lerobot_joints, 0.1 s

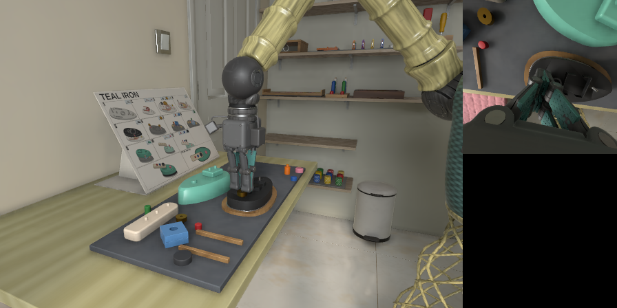R joints 139 4 25 101 -28 -44 76, 736 -35 76, 0 0 -100, -63 -78 0, 0. Torso joints 510. Camera 830 581 306, -11 -96 -25, -99 12 0
{"j1.pos": 138.6, "j2.pos": 3.8, "j3.pos": 25.0, "j4.pos": 101.1, "j5.pos": -27.7, "j6.pos": -44.4, "j7.pos": 76.4, "grip.pos": 0, "t1.pos": 510.5}

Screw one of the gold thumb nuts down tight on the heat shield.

{"j1.pos": 135.9, "j2.pos": 8.7, "j3.pos": 30.2, "j4.pos": 101.2, "j5.pos": -37.1, "j6.pos": -47.4, "j7.pos": 54.4, "grip.pos": 0, "t1.pos": 511.2}
